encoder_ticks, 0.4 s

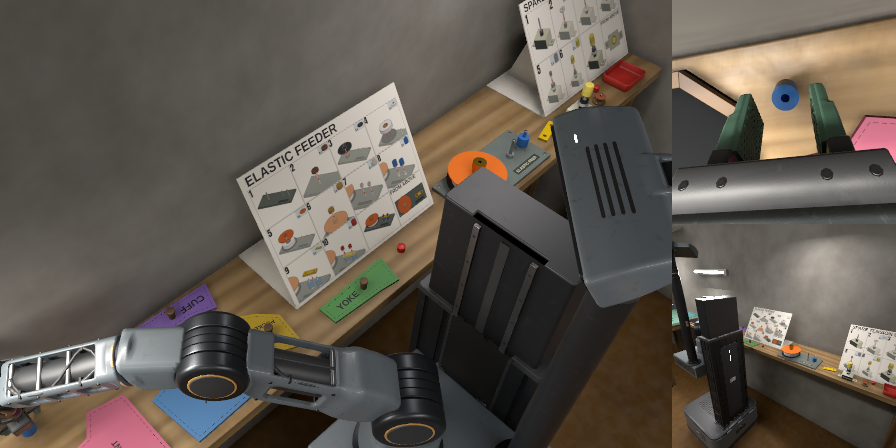R joints 41 54 55 -17 59 55, 516 -461 865, 0 -34 -94, -100 -1 1, 44. Torso joints 398. Base. Camera 457 259 1906, -45 -48 -75, -73 69 0
2515,2664,2670,1851,2721,2679,44,398,0,0,2048

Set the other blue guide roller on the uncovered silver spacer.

2514,2686,2653,1850,2712,2682,44,398,0,0,2048
